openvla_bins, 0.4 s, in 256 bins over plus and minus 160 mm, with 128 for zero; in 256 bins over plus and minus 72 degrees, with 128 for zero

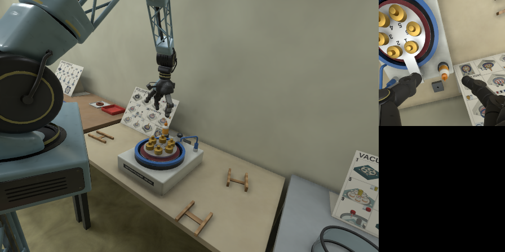R -151 -89 1033, -14 89 43, -62 -42 66, 79, tips 0 -52 176, 30 124 157, 0 50 178, -30 120 161. Base. Camera 630, 13 -90 -41

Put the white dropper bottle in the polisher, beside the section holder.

done
